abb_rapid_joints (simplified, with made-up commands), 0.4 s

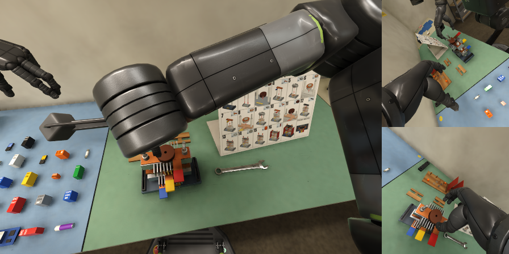R joints 116 4 -85 123 -103 95 -71, 306 84 258, -1 1 -100, 99 17 -1, 62, tips 15 8 124, 23 85 125, 6 85 126, -10 41 66, -21 39 59. L joints 113 72 -86 81 130 -103 -69, 406 403 317, 0 0 -100, 0 100 0, 96, tips 16 11 123, 23 -105 124, 7 -101 125, -10 -41 66, -21 -39 60. Torso joints 260. Base. Head 0 48. Camera 104 3 562, 62 0 -79, 0 -100 0
T_ROB_R: MoveAbsJ [115.6,4.2,-85.2,122.9,-103.2,95.2,-70.7], v10, fine, tool0;
T_ROB_R: g_MoveTo 62.2;
T_ROB_R: Set_thumb [14.7,8.1,124.5];
T_ROB_R: Set_index [23.4,85.2,125.4];
T_ROB_R: Set_middle [6.0,85.3,125.6];
T_ROB_R: Set_ring [-9.7,40.7,65.9];
T_ROB_R: Set_little [-21.5,39.4,59.1];
T_ROB_L: MoveAbsJ [112.7,72.4,-85.8,80.9,129.7,-102.5,-69.2], v10, fine, tool0;
T_ROB_L: g_MoveTo 96.0;
T_ROB_L: Set_thumb [16.5,11.1,123.2];
T_ROB_L: Set_index [23.0,-105.1,124.4];
T_ROB_L: Set_middle [7.0,-101.1,125.3];
T_ROB_L: Set_ring [-10.0,-40.5,66.3];
T_ROB_L: Set_little [-21.3,-38.9,59.7];
Set_torso [259.7];
Set_base [0.0,0.0,0.0];
Set_head [0.0,47.9];

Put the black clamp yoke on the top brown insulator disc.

T_ROB_R: MoveAbsJ [115.6,6.1,-85.0,124.4,-103.1,95.1,-71.2], v20, fine, tool0;
T_ROB_R: g_MoveTo 62.6;
T_ROB_R: Set_thumb [14.8,8.2,124.5];
T_ROB_R: Set_index [23.4,85.2,125.5];
T_ROB_R: Set_ring [-9.8,40.7,65.4];
T_ROB_R: Set_little [-21.3,39.4,58.5];
T_ROB_L: Set_thumb [14.9,12.5,123.1];
T_ROB_L: Set_index [23.9,-105.8,124.2];
T_ROB_L: Set_middle [6.2,-106.2,125.2];
T_ROB_L: Set_little [-20.6,-39.1,59.2];
Set_base [-0.1,0.0,0.0];
Set_head [0.1,48.0];
